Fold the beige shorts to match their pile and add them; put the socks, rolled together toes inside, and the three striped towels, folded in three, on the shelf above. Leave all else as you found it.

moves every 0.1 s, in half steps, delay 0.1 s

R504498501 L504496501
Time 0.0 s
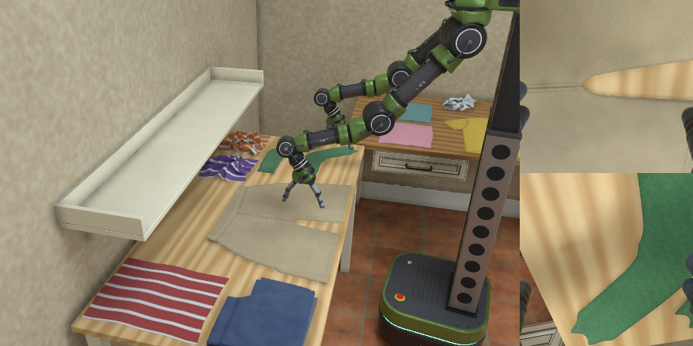C530 R582763769500600500409500541126t500425646i512574647m488574647e648678764 L536763652500600500591500459126t500575645i512426647m488426647e602679656

L498496498501492504500
L489494492503480509500
L482492487506470513500
L478490486506464515500
L478490486507464517500
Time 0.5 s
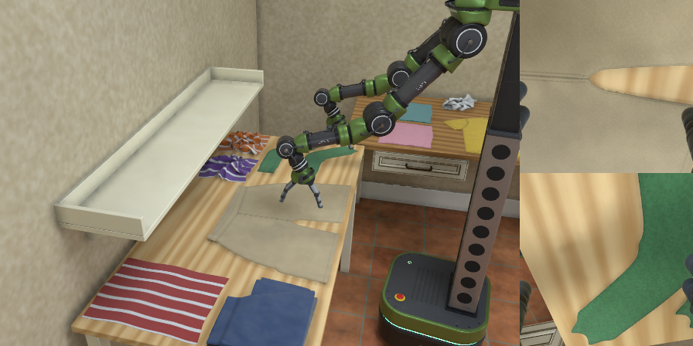C530 R582763769500600500409500541126t500425646i512574647m488574647e648678764 L533762650495600502596506471126t500575645i512426647m488426647e603679655

L480490487505464517500
L480490487507464517500
L478490486508464515500
L478490486508464515500
L478490486506464515500
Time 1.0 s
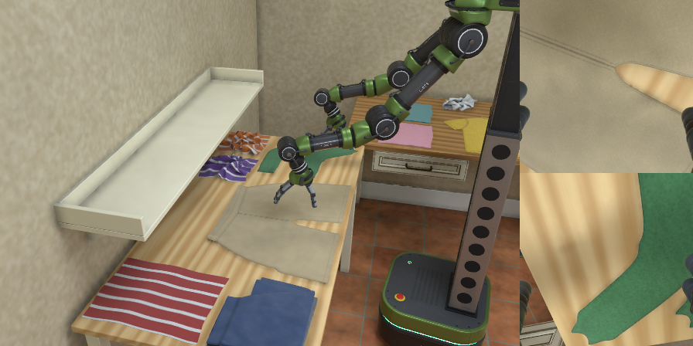C530 R582763769500600500409500541126t500425646i512574647m488574647e648678764 L528761647482598504598518500126t500575645i512426647m488426647e605681651

L478490486506462515500
L478490486505462517500
L477490488507464517500
L479490489507464517500
L478490486507464517500
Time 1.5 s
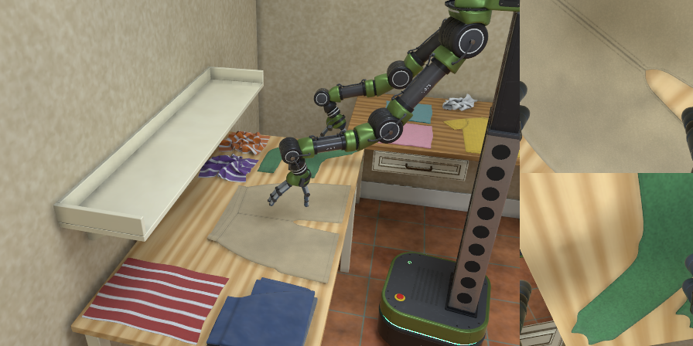C530 R582763769500600500409500541126t500425646i512574647m488574647e647678764 L522759644469595501591529528126t500575645i512426647m488426647e607682648

L478492486506464515500
L476478474507466517500
L472456455511470518500
L471436437513474518500
L471428429515474519500
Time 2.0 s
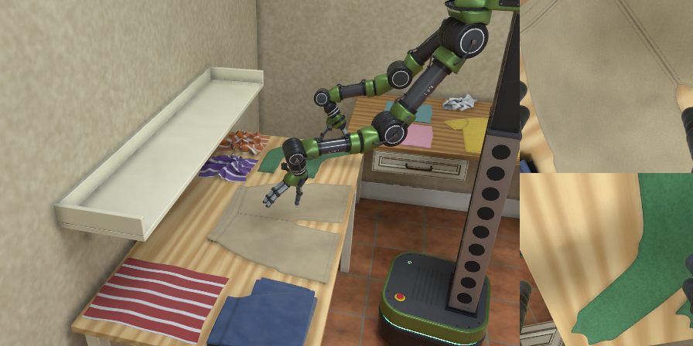C530 R582763769500600500409500541126t500425646i512574647m488574647e647678764 L515754637457590498576537553126t500575645i512426647m488426647e610684645

L471426427515474519500
L471428427513474518500
L471426427513476518500
L471426429513476518500
L471428429513474518500
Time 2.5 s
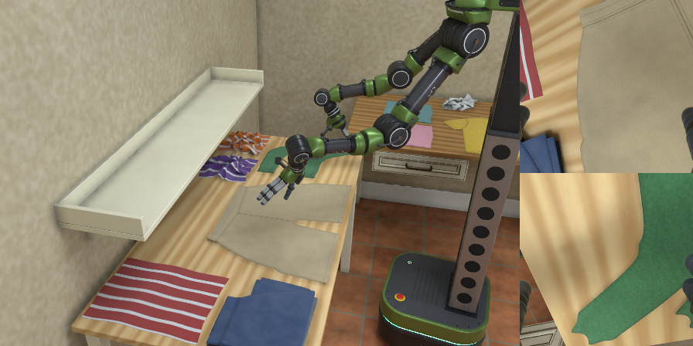C530 R582763769500600500409500541126t500425646i512574647m488574647e647678764 L507736619445583498557539572126t500575645i512426647m488426647e610682636

L471428429513474518500
L471428427515474519500
L471428427515474519500
L471428427515474519500
L471428429513474518500
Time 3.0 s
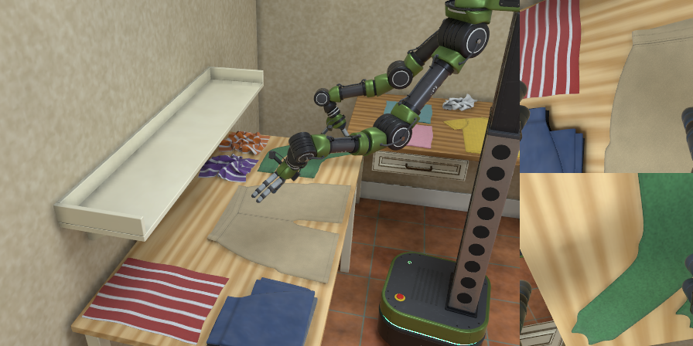C530 R582763769500600500409500541126t500425646i512574647m488574647e647678764 L499720603435575495535537586126t500575645i512426647m488426647e608678628

L471426429513474518500
L471426429513474518500
L471426429513474518500
L470428431513476518500
L478442444512480516500
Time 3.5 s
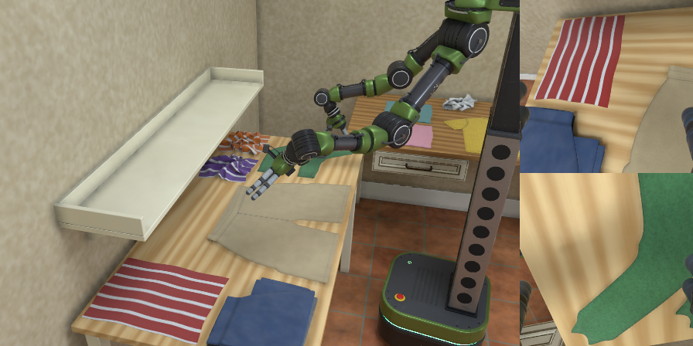C530 R582763769500600500409500541126t500425646i512574647m488574647e647678764 L491704586427567488512530595126t500575645i512426647m488426647e605672620

L489466468
L500488490
hold
hold
L504496503
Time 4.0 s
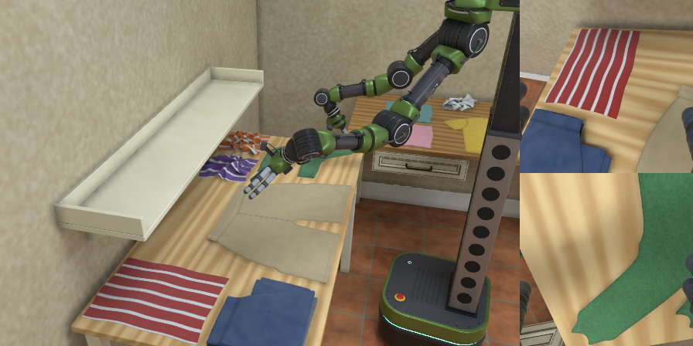C530 R582763769500600500409500541126t500425646i512574647m488574647e647678764 L490700582425564487506527596126t500575645i512426647m488426647e604670618

hold
hold
L506494503
L508494503
hold
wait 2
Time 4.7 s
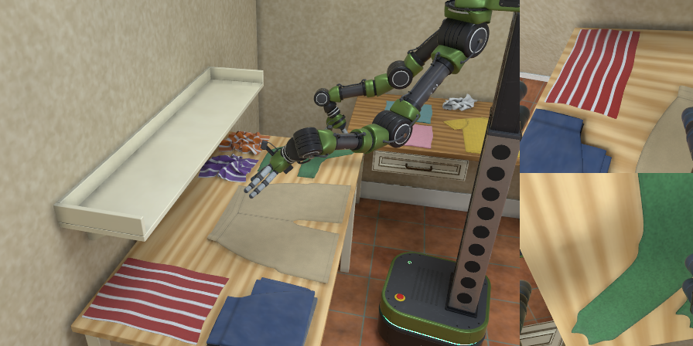C530 R582763769500600500409500541126t500425646i512574647m488574647e647678764 L490700582425564487506527596126t500575645i512426647m488426647e605671618

R513504470499510504500t500502500i500498500m500498500 L520518525503494492500t500497500i500503500m500503500
R524510439501520506500t500511500i500489500m500489500 L539540550506490485500t500489500i500511500m500511500
R537510417501528508500t500512500i500488500m500488500 L552556571509486481500t500488500i500512500m500512500
R541506415501530508500t500511499i500489499m500489499 L554556573511486481500t500489500i500511500m500511500
R542506413499530508500t500510499i500490499m500490499 L553558575511484479500t500489500i500511500m500511500
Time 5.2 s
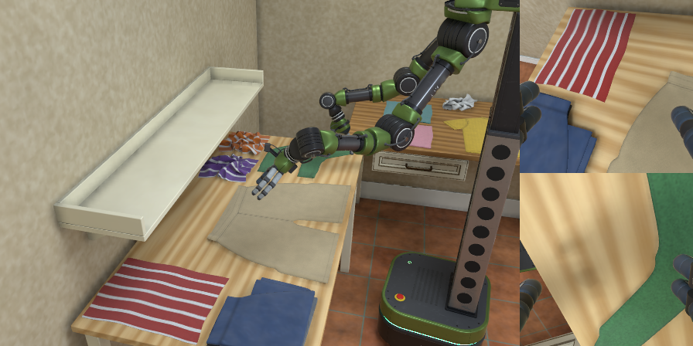C530 R586764758497600501414497552109t500436646i512562647m488562647e655684761 L496707591431571485503523597110t500564646i512437647m488437647e608677623

R538508413499530508500t500511500i500489500m500489500 L554558573511484479500t500489500i500511500m500511500
R536510412501530508500t500512500i500488500m500488500 L552560573511486479500t500489500i500511500m500511500
R536512412501530508500t500512500i500487500m500487500 L552560573511486479500t500489500i500511500m500511500
R538510413499530508500t500512500i500488500m500488500 L552560573512486477500t500489500i500511500m500511500
R538510413499528508500t500512500i500488500m500488500 L554558573511484479500t500489500i500511500m500511500
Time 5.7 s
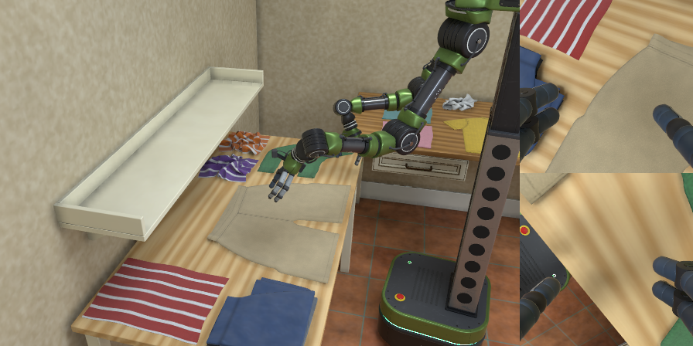C530 R594767738491600504429491570075t500453645i512545646m488545646e670693754 L508721607445582484494515599077t500548646i512454647m488454647e617686633

R538510413499528508500t500503500i500499500m500499500 L554558571511484479500t500489500i500512500m500512500
R537510415499528508500t500507499i500494499m500494499 L554558573511486479500t500497500i500503500m500503500
R547508418497522504500t500503500i500497500m500497500 L550556568509486479500t500488498i500509499m500509499
R554504423498516500500t500505500i500495500m500495500 L547554566509488481500t500497499i500503499m500503499
R560500426497510495500t500505500i500497500m500497500 L545552562509488481500t500488497i500510498m500510498
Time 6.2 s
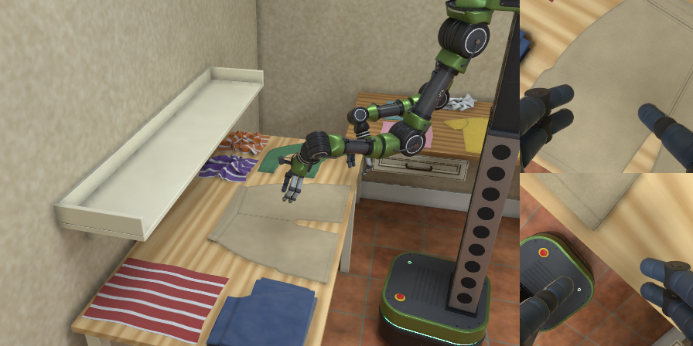C530 R602769719488599506445488583056t500463645i512536646m488536646e682698750 L519735623462591486484509598050t500533645i512466647m488466647e625692641

R562500427495508495500t500514498i500490499m500490499 L545550562511488481500t500502500i500500501m500500501
R564502427495508495500t500503500i500498500m500498500 L545550562511486481500t500503501i500498501m500498501
R564502427495508495500t500497501 L545550562509486483500
R564502427497508493500 L545552562509488483500
R562500429497506493500 L547552562509488483500
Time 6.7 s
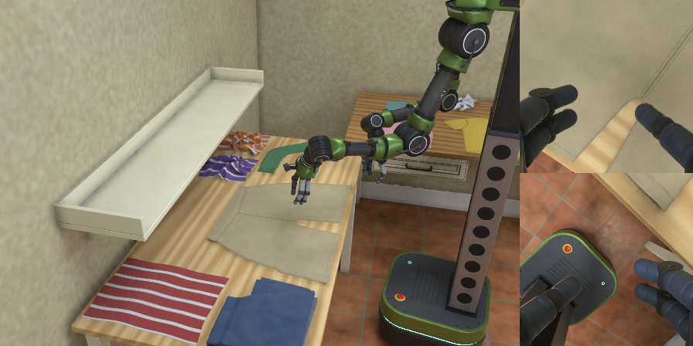C530 R616769702492600504451493587047t500468645i512532646m488532646e691699748 L529747636476597490475504597049t500534645i512467647m488467647e630695646

R562500427495508493500 L545552562509488483500
R562500427495508495500 L545552562509486481500
R564500427495508495500 L545550562511486481500
R564500429497508495500 L545550562511488481500
R564502429495508493500 L545550562511488483500
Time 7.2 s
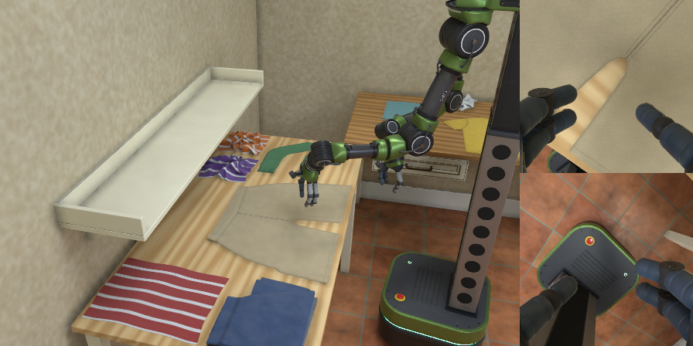C530 R631770684497600502457497590049t500466646i512532646m488532646e696700747 L540761652492600496465501594050t500534645i512467647m488467647e636697650

R559502432495508493500 L543548559508488485500
R542500454 L530534539506492489500
R522500477 L515516521503496494500
hold
hold
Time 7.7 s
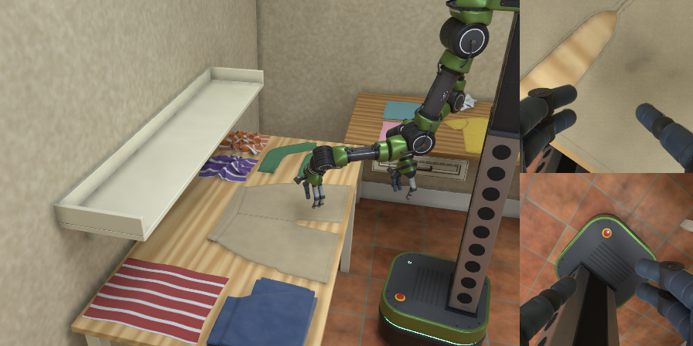C530 R639770675500600500460500592049t500466646i512532646m488532646e697700746 L546768660500600500460501592050t500534645i512467647m488467647e638698652

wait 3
R504498503
L502498498
R504498503
L502498500
hold
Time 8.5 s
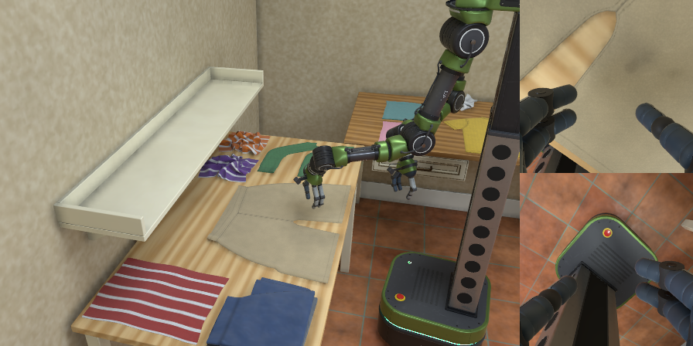C530 R639770675500600500460500592049t500466646i512532646m488532646e697700746 L546768659500600500460500592050t500534645i512467647m488467647e638698652

hold
B500501499
B499505497
B498510495
B497515492
B496520488
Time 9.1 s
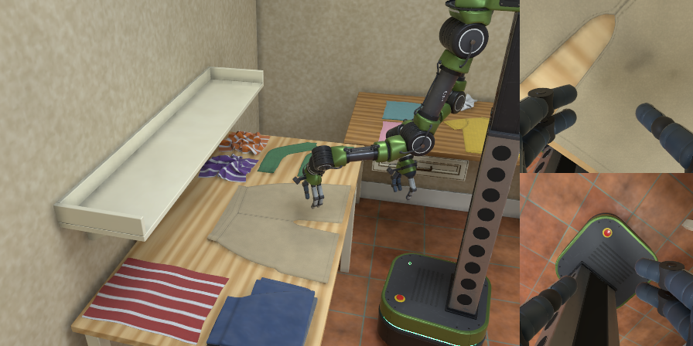C530 R638770673500600500461500592049t500466646i512532646m488532646e697700744 L545767659500600499461501592050t500534645i512467647m488467647e637698650

B495526485
B495531483
B494535480
B494539477
B493543475
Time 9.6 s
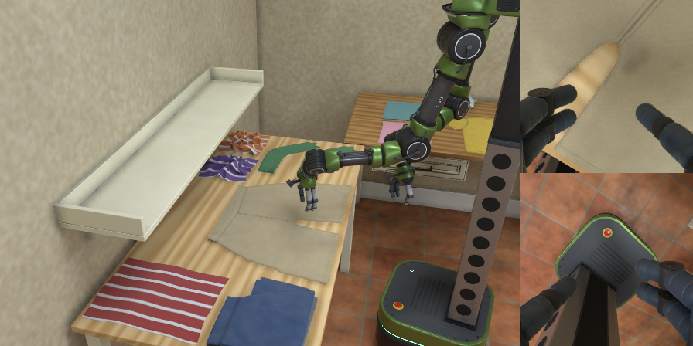C530 R632770660500600500468500595049t500466646i512532646m488532646e696700725 L537767652500600500468500595050t500534645i512467647m488467647e628698637

B492547473
B491550471
B491553470
B491557468
B491559466
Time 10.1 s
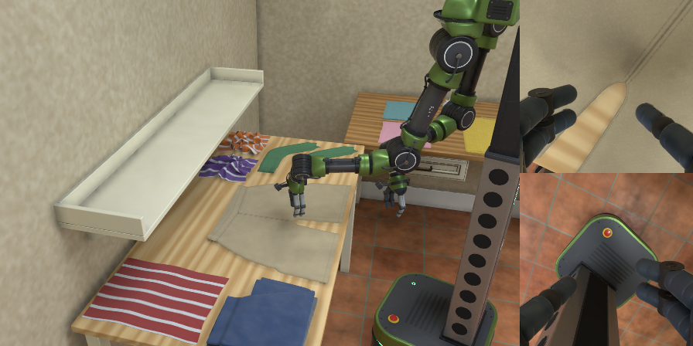C530 R622770643500600500477500597049t500466646i512532646m488532646e693700705 L527767645500600500478500597050t500534645i512467647m488467647e618698622

B491561465
B490563464
B490564463
B490564463
B490565463
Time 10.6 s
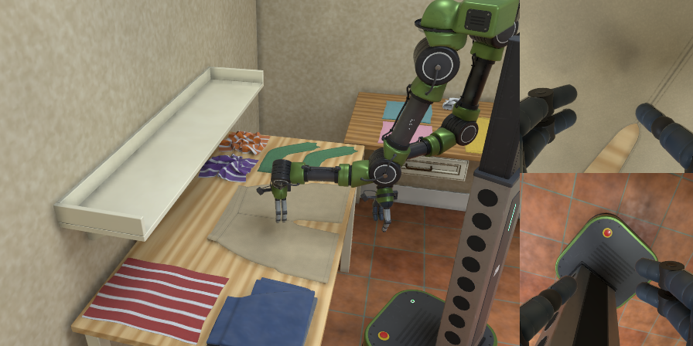C530 R603770619500600500492500600049t500466646i512532646m488532646e681700667 L509768636500600500493500600050t500534645i512467647m488467647e594698598

B489565463
B490565463
B490564464
B490562464
B490560465
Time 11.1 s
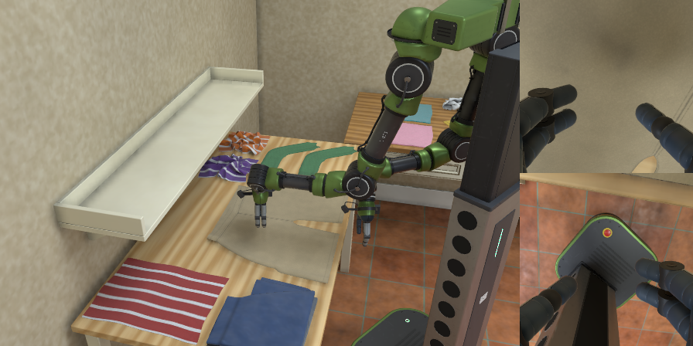C530 R584770602500600500505500600049t500466646i512532646m488532646e670700642 L494768630500600500505500600050t500534645i512467647m488467647e575698584

B491558467
B491556468
B492553470
B492549472
B492545474
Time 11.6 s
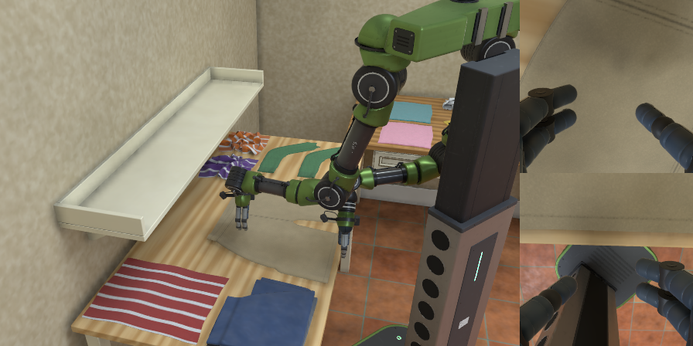C530 R563770586500600500518500598049t500466646i512532646m488532646e651700613 L477768626500600500518500598050t500534645i512467647m488467647e549698569

B493542475
B494538478
B494533481
B495528484
B496524486
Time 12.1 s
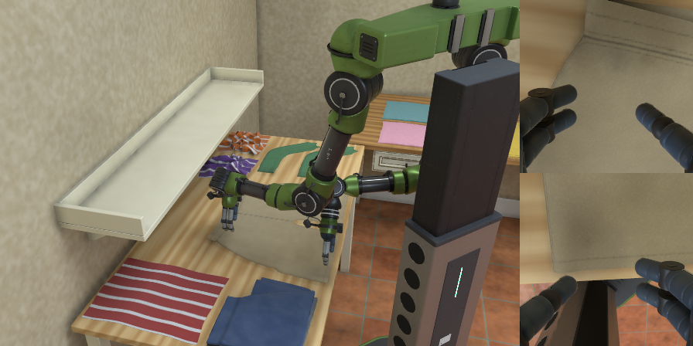C530 R550770579500600500525500597049t500466646i512532646m488532646e641700600 L467768625500600500526500597050t500534645i512467647m488467647e536698563

B496519489
B497514492
B499508495
B500503498
hold
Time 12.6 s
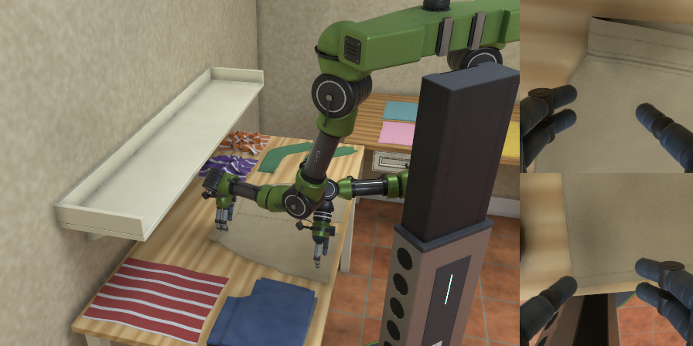C530 R544770576500600500529500596049t500466646i512532646m488532646e635700593 L463768625500600500529500596050t500534645i512467647m488467647e529698560

hold
hold
hold
hold
hold
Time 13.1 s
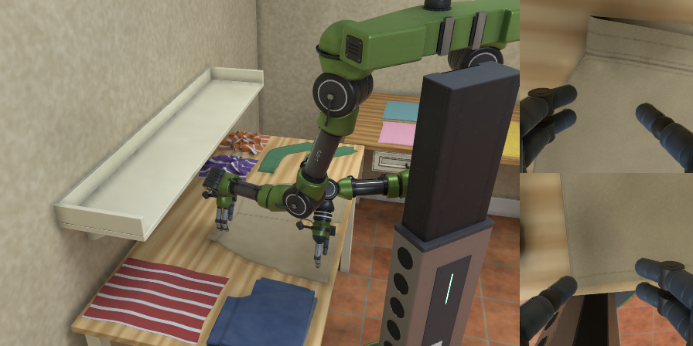C530 R545770577500600500529500596049t500466646i512532646m488532646e635700593 L463768625500600500529500596050t500534645i512467647m488467647e529698560

hold
hold
R502510490t500505499i500496500m500496500 L498512498t500496500i500504500m500504500
R501522482t500504499i500498500m500498500 L493526495t500496499i500503499m500503499
R500530476t500512497i500491499m500491499 L489538492t500488497i500509498m500509498
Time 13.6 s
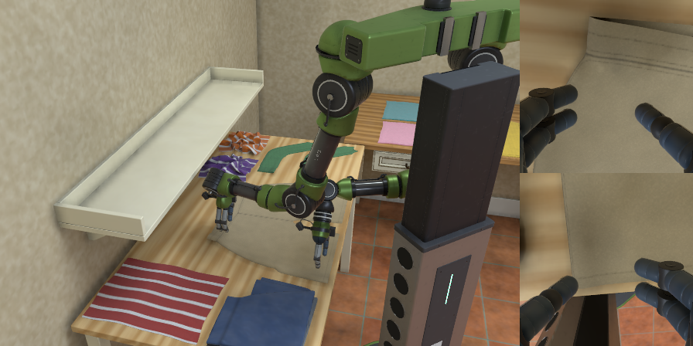C530 R544771576500600500529500596046t500468645i512531646m488531646e635700593 L463769625500600499529500596047t500532645i512468647m488468647e528698560

R500532474t500502500i500498500m500498500 L487540490t500498500i500502500m500502500
R500532474t500509498i500492499m500492499 L487540490502498500500t500491498i500508499m500508499
R502532476t500496502i500501501m500501501 L487536494t500503502i500499501m500499501
R501526482 L486530496
R502522488 L484524496
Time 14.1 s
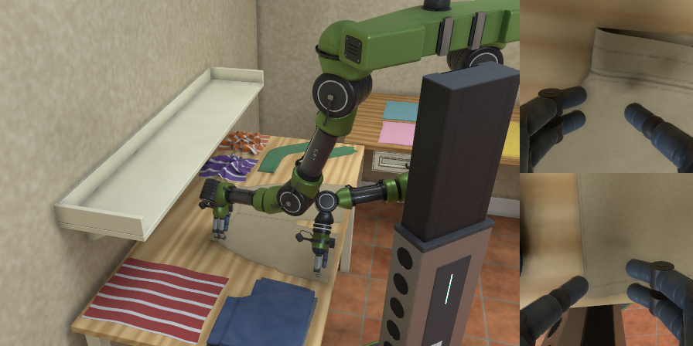C530 R544778570500600500529500596034t500474645i512525646m488525646e632700592 L460778624500600500528500596034t500526645i512475646m488475646e525697562

R502518490t500498500i500502500m500502500 L481518495
R503518492 L480516497t500501500
R503512494 L488510498
hold
R502500498
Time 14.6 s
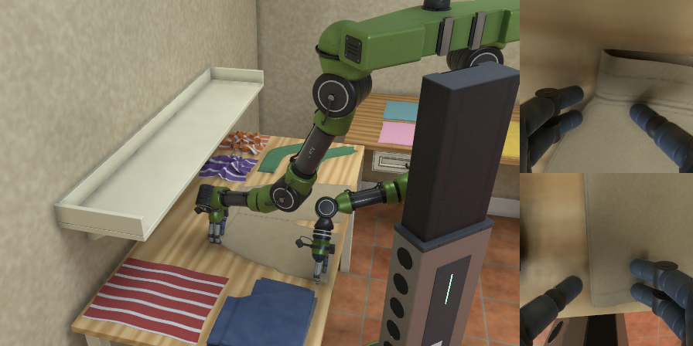C530 R544782569500600500529500596040t500471645i512528647m488528647e631700592 L456782623500600500528500596039t500529646i512473647m488473647e519694564

hold
hold
hold
R502502500 L502500498
L502502498
R502504500 L502504498
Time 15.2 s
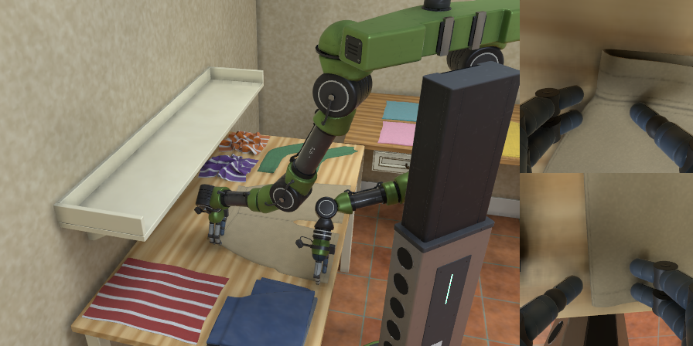C530 R544782569500600500529500596040t500471645i512528647m488528647e631700592 L456782623500600500528500596040t500529646i512473647m488472647e519694564

R502504498 L502504500
R502504498 L502504500
R502504498 L502504498
R502506500 L502504498
R502506500 L502504498
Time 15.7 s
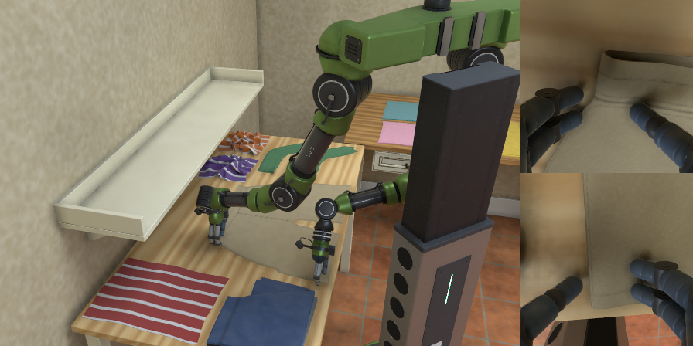C530 R544784569500600500529500596040t500471645i512528647m488528647e630699592 L456784623500600501528499596039t500529645i512472647m488472647e519694564

R502506500t500504499i500496499m500496499 L504504501t500495499i500504499m500504499
R504504503t500503500i500497500m500497500 L504504503t500489497i500508498m500508498
R503504505t500504500i500496500m500496500 L504504503t500481494i500514496m500514496
R503502505t500504501i500496501 L504502503t500476491i500518495m500518495
R503502505t500504501m500497501 L504500503t500480492i500516495m500516495
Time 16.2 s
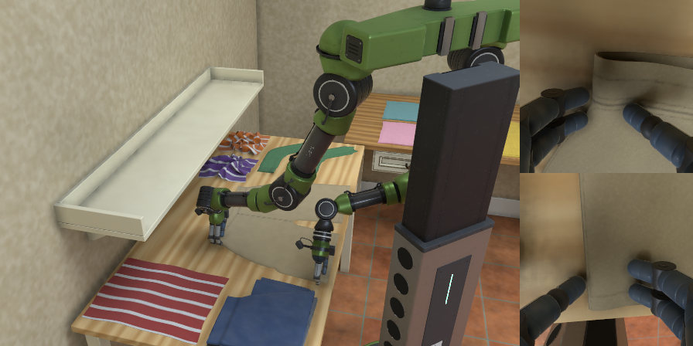C530 R544784569500600500529500596034t500474645i512525646m488525646e630699592 L456784624500600501528499596023t500520643i512480645m488479645e518694565

R505502505t500505500i500497501m500497501 L503500505t500487495i500512497m500513497
Rt500504500i500496501m500497501 L503500505t500494499m500508498
R505504505t500505499i500496500m500496500 L503502505t500496500i500506499m500507499
R505504505t500504500i500495500m500496500 L503502505t500496500i500505499m500506499
R505504505t500505500i500495500m500495500 L503504507t500494499i500508498m500509498
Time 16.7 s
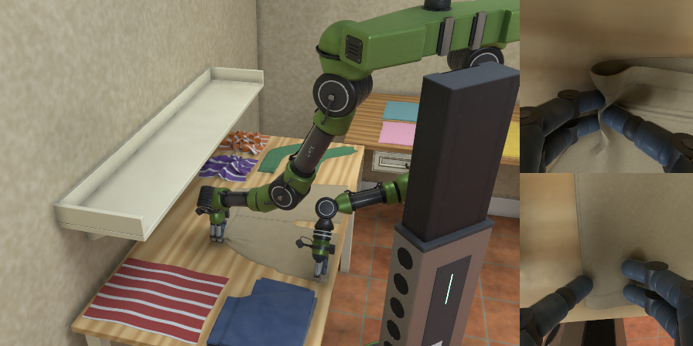C530 R544784571500600500529500596022t500481645i512520646m488520646e631700592 L456785625500600500528500596000t500505639i512491643m488490643e518694566

R505504505i500495500 Lt500492497i500509497m500511496
R505504505t500505500i500495500m500496500 L503502505t500490496i500511496m500513495
R507504505i500495500m500496500 L503502505t500489495i500513495m500514495
R507504505t500506499i500495500m500496500 L505502505t500488494m500514494
R507504505t500506499i500495500m500496500 L505504505i500514494m500515494
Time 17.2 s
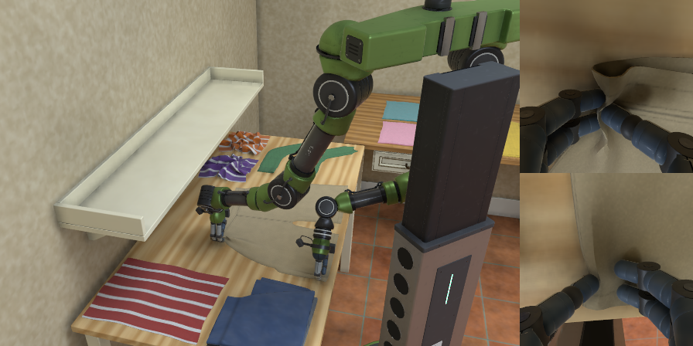C530 R544784572500600500529500596012t500486646i512515646m488515646e631700592 L456785626500600500528500596000t500504640i512491644m488490644e518693566

R507504505t500506500i500495500m500496500 L505504505
Rt500500499i500495500m500495500 Lt500488494
Rt500499500i500494500m500495500 L504502503
Ri500494500m500495500 L504502501
Ri500498499m500494500
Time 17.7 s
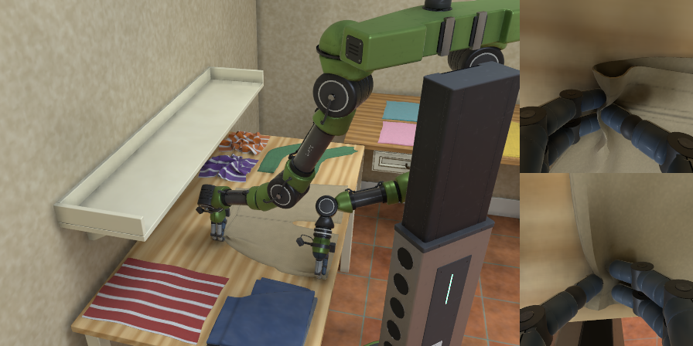C530 R545783573500600500529500596006t500488646i512511647m488511647e631700592 L457785627500600500528500596000t500504640i512491644m488491644e517693567

Rm500494500 Lt500487494
R505504497m500493499
Rt500506497i500495498m500495497
Rt500516493i500488495m500488494 Li500515493m500515493
Rt500523488i500482492m500482491
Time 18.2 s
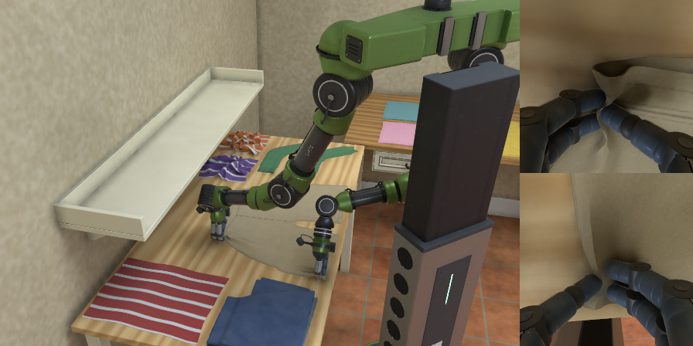C530 R545783573500600500529500596003t500488646i512508646m488506647e631700592 L457784627500600500528500596000t500504640i512491645m488490645e518693567

Rt500522488i500482491m500483491
hold
hold
R506492503500498502500 L506492501497500504500
R505480505497498504500 L508482501497500506500
R505472507495500505500t500520489 L510474502497500508500
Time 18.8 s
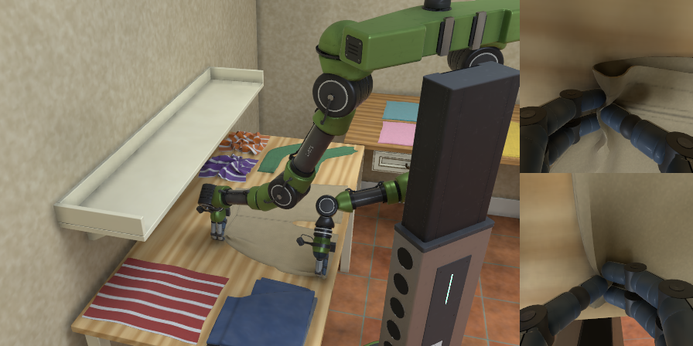C530 R545783573499600500528500596000t500493643i512505645m488504646e632700592 L457784627499600500528501596000t500504640i512491645m488491645e518693566

R505468505495500505500 L510468502497500510500t500487493
R505468505495500505500 L510468502497500510500m500515493
R505470505497498506500 L510468503497500510500
R503478505
L504488501
